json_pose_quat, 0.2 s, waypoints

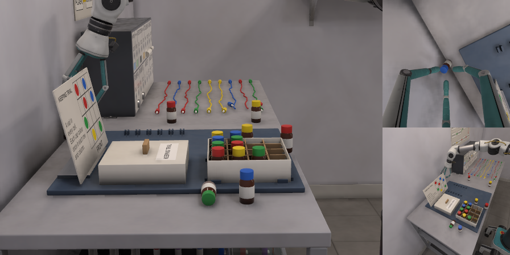R 864 -87 91, 38 2 -93, -52 83 -19, 39, tips 0 -26 199, 22 13 199, -22 13 199. Base. Camera 412 1347 403, 10 -96 -25, -100 -9 -2
{"arm": {"position": [0.864, -0.087, 0.091], "rotation": [0.188, -0.287, 0.938, -0.044], "gripper": 0.039, "thumb": [0.000, -0.026, 0.199], "index": [0.022, 0.013, 0.199], "middle": [-0.022, 0.013, 0.199]}, "base": [0.000, 0.000, 0.000]}

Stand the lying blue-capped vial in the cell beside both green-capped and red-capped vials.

{"arm": {"position": [0.870, -0.088, 0.084]}}
